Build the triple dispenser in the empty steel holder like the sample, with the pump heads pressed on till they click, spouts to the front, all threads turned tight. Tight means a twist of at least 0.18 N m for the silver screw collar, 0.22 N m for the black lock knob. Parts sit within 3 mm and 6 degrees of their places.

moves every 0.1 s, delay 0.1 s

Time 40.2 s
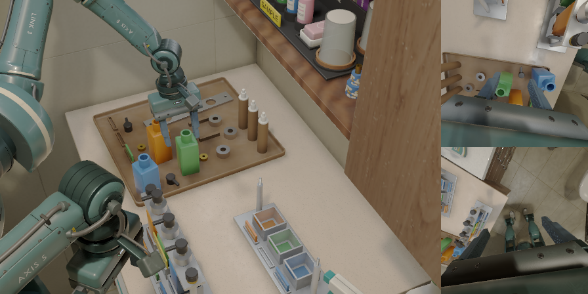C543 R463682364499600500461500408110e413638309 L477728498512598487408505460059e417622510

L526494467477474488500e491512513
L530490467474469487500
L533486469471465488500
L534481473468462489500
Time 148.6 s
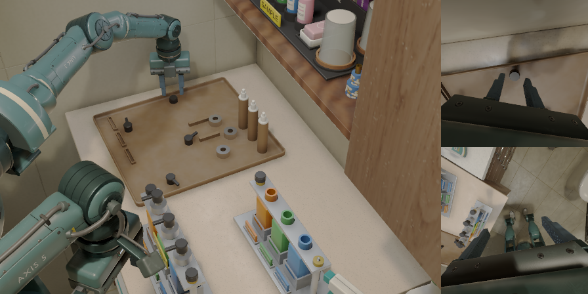C543 R463682364499600500461500408110e413638309 L463760586500600499600500506040e427674528

L500513500
L500506501
L500502500
hold
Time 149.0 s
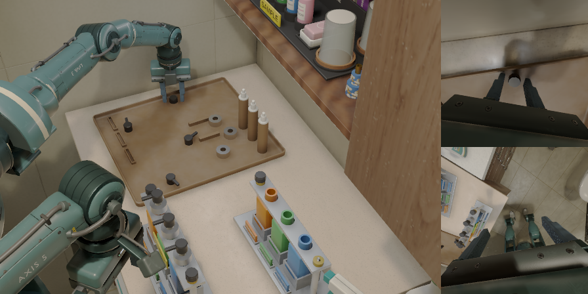C543 R463682365499600500461500408110e413638309 L463766586500600499600500507040e431678527

hold
L500500500500500500476
hold
hold
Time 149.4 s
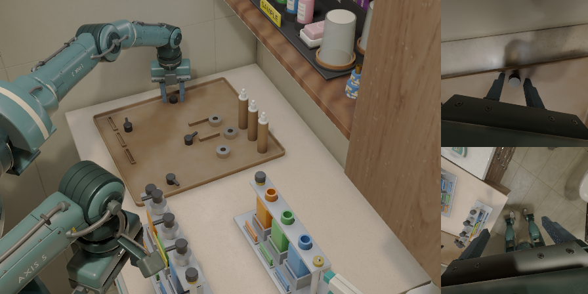C543 R463682365499600500461500408110e413638309 L463766586500600499600500507037e431678527

hold
hold
hold
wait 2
L500488497
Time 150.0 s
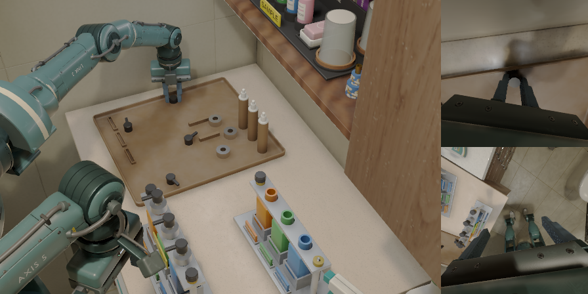C543 R463682365499600500461500408110e413638309 L463766586500600499600500507025e431678527

L503476491
L511471477500500500500
L519476462
L525479453e478478503
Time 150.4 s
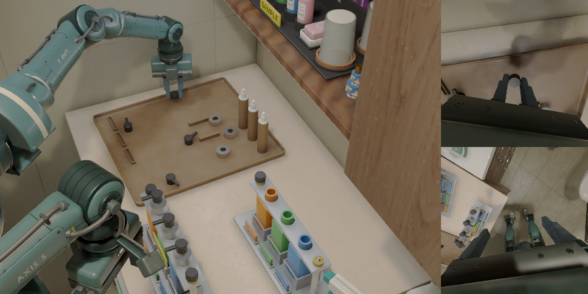C543 R463682365499600500461500408110e413638309 L466757579500600499600500507025e423670529

L526481451500501500500e485481500
L526483450e492486499
L524485450
L524485450
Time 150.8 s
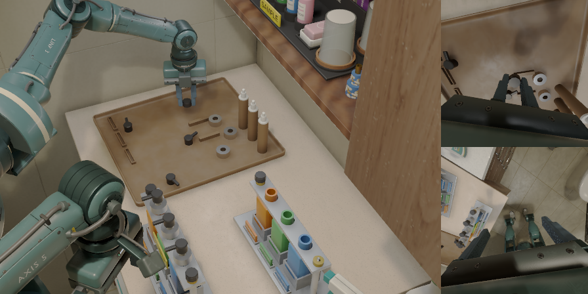C543 R463682364499600500461500408110e413638309 L476749559499600500600501506025e416661530

L525485450499501500500
L525484450
L524485451
L524485450500501500500
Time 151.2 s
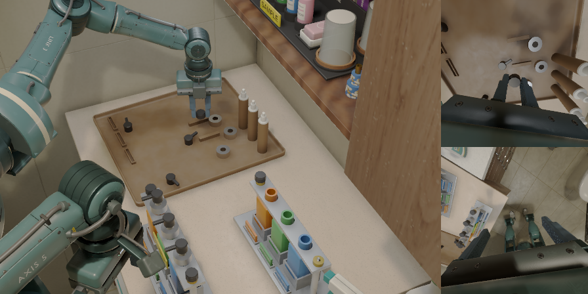C543 R463682365499600500461500408110e413638309 L486743538499600500600501505025e417659529

L525485450
L525484450500501500500
L524485451499502500500
L525486450499507500500
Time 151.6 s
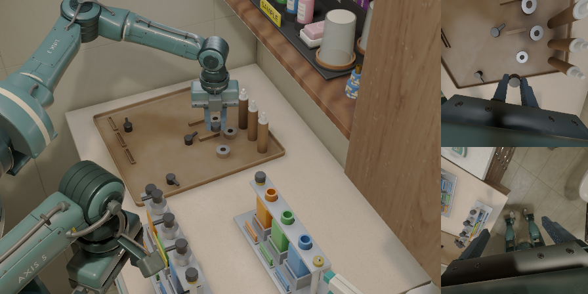C543 R463682365499600500461500408110e413638309 L497736518499600500600501503025e424663528

L526488450500511500500
L526489452500515500500
L524491454500517500500
L523492456500519500500e534525481
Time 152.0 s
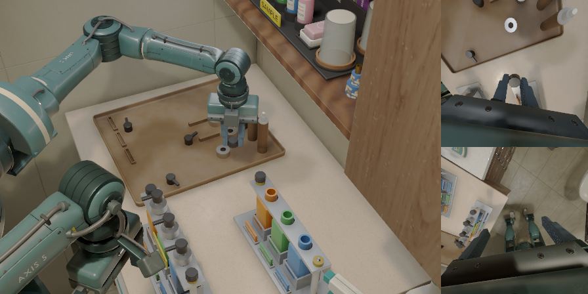C543 R463682365499600500461500408110e413638309 L507731497499600500599501486025e435674525

L522493458500520500500e533520478
L523492458499520500500
L522493458500519500500
L522493458500519500500
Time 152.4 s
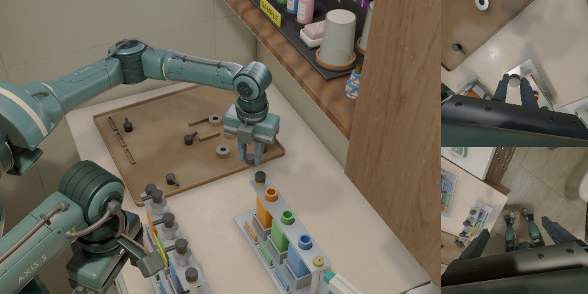C543 R463682365499600500461500408110e413638309 L516728480499600500591501459025e450683515

L523494458500519500500
L524496454500517500500
L525498451500514499500
L526501448500510499500
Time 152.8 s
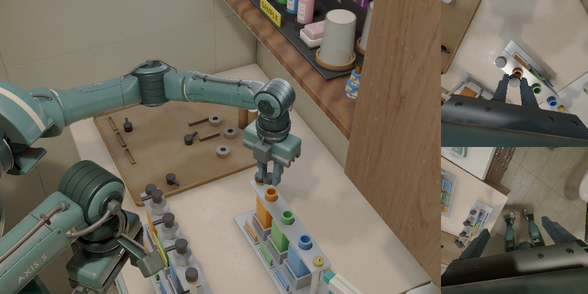C543 R463682365499600500461500408110e413638309 L526726461499600500578501437025e463688501

L525504448500506499500
L525507448500504500500
L524508449
L524508449499501499500
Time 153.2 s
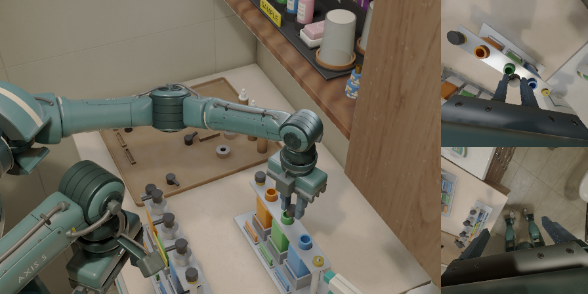C543 R463682365499600500461500408110e413638309 L537728440498600500572501430025e474689481

L523508451
L520506460500501499500
L515505470
L508504484
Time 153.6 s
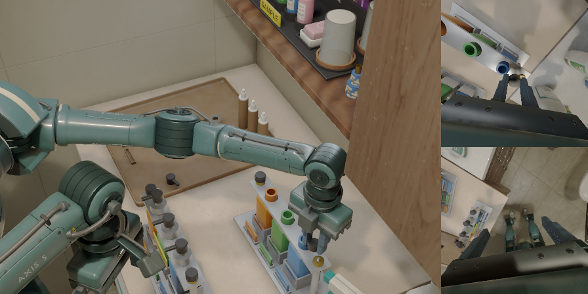C543 R463682364499600500461500408110e413638309 L545730421499600500571501429025e479685457

L503505495
L501505501
L500505501
hold
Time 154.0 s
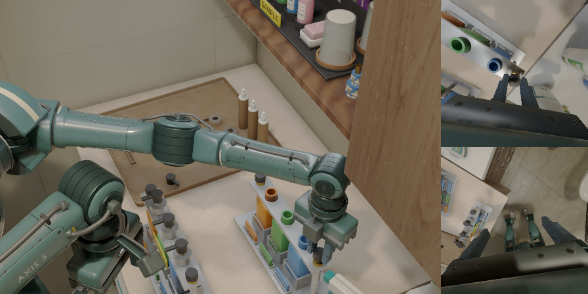C543 R463682365499600500461500408110e413638309 L547732419499600500571500430025e479684450

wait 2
L500500500
L500501500
L500502500
L500503500
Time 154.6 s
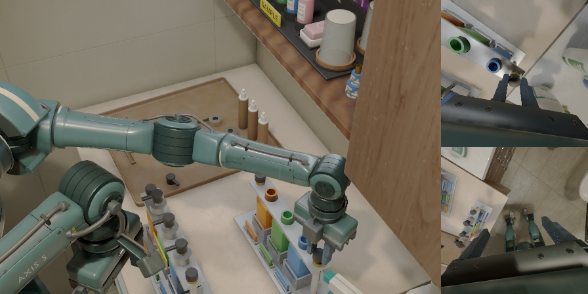C543 R463682365499600500461500408110e413638309 L547733419499600500571500430025e479684450

L500504500
L500504500500503500500
L500503500500515500500
L500503500500530500500
